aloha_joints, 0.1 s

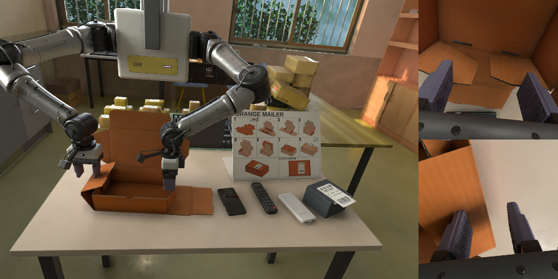R joints 82 37 -117 105 75 -62 -104, 462 -178 900, 0 0 -100, -5 -100 0, 46. L joints 82 26 -118 99 74 -61 -11, 470 103 887, 2 1 -100, -100 2 -2, 81. Torso joints 433. Base. Camera 1216 137 1436, -88 11 -45, 7 99 9
[1.423, 0.447, -2.056, 1.732, 1.300, -1.062, -0.193, 0.86, 1.439, 0.650, -2.044, 1.830, 1.304, -1.075, -1.818, 0.48, 0.433, 0.000, 0.000, 0.000]

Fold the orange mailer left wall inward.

[1.402, 0.444, -2.062, 1.715, 1.301, -1.044, -0.209, 0.87, 1.430, 0.602, -2.032, 1.819, 1.300, -1.087, -1.784, 0.68, 0.432, 0.000, 0.000, 0.000]
